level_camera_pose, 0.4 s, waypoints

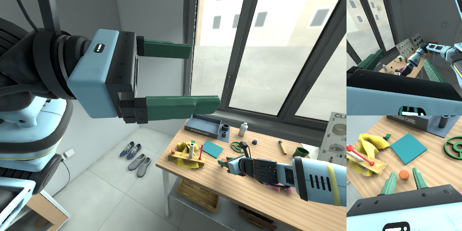R 265 513 396, -27 66 70, 93 -1 36, 44. L 25 32 168, 98 7 20, 16 38 -91, 110. Base. Camera 566, 0 52 86, 100 0 0
R566628349473566570593499536044 L506508292598507520516538409110 B500500500

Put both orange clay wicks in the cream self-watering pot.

R566625349486592536593500537044
